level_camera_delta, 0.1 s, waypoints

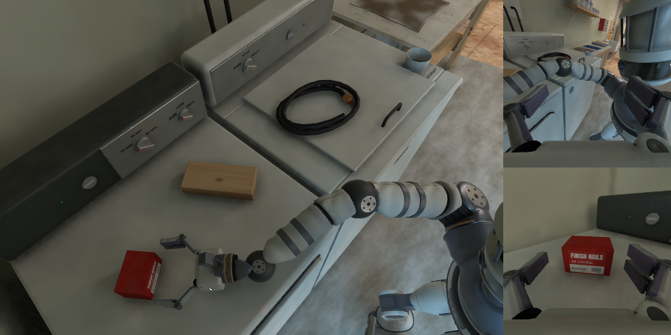R -250 720 199, -100 7 -2, -2 0 100, 120. L 229 570 62, 31 16 94, 95 -14 -29, 120. Camera 1692, -5 83 55, 100 6 0

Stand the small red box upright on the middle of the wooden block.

R480508500500500499499 L500500500500500500500
